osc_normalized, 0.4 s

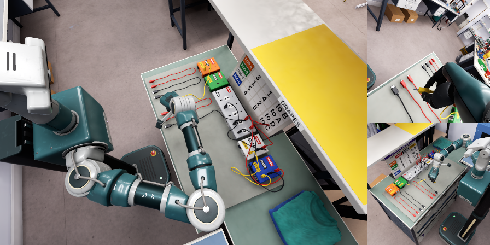R 367 59 1000, 8 6 -99, -34 94 3, 1, tips 16 35 124, 17 56 125, 7 45 63, -10 43 56, -22 41 51. Base. Camera 330 -315 1723, 9 37 -92, 93 -36 -5

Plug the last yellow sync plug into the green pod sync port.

[0.024, 0.469, 0.371, 0.170, -0.445, -0.226, 1.00, -0.003, 0.018, -0.004, -0.002, -0.019, -0.006, 0.000, 0.000, 0.000, 0.000, 0.000, 0.000, 0.000, 0.000, 0.000, 0.000, 0.000, 0.000]
